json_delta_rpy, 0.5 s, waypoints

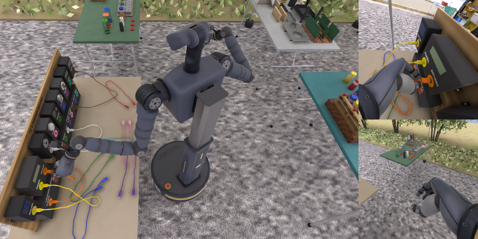R 403 -402 1116, 19 50 -85, 94 -34 1, 13, tips 15 27 124, 16 67 126, 6 43 74, -10 40 66, -22 39 60. L 144 761 985, 49 59 -65, 85 -49 19, 0, tips 11 -41 123, 16 -56 125, 6 -45 64, -10 -42 56, -22 -42 51. Base. Camera -513 530 2057, 42 -38 -82, -59 -80 6

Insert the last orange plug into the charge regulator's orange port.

{"right": {"position": {"x": 1.8, "y": 1.7, "z": -0.1}, "rotation": {"roll": -0.1, "pitch": 0.1, "yaw": 0.0}, "grip": 0.13, "thumb": {"thumb_x": 0.1, "thumb_y": -0.1, "thumb_z": 0.0}, "index": {"index_x": 0.0, "index_y": -0.2, "index_z": -0.8}, "middle": {"middle_x": -0.1, "middle_y": 0.0, "middle_z": 0.1}, "ring": {"ring_x": -0.1, "ring_y": 0.1, "ring_z": -0.2}, "little": {"little_x": 0.2, "little_y": 0.0, "little_z": 0.0}}, "left": {"position": {"x": 19.4, "y": 9.0, "z": -1.8}, "rotation": {"roll": 0.7, "pitch": -0.6, "yaw": -1.2}, "thumb": {"thumb_x": 7.0, "thumb_y": -26.0, "thumb_z": -12.0}, "index": {"index_x": 6.2, "index_y": 30.1, "index_z": -15.4}, "middle": {"middle_x": 0.0, "middle_y": -0.1, "middle_z": -0.4}, "ring": {"ring_x": -1.0, "ring_y": -1.0, "ring_z": -1.0}, "little": {"little_x": 0.4, "little_y": 0.2, "little_z": 0.3}}, "base": {"forward": 0.2, "left": 0.0, "turn_left": -0.1}}
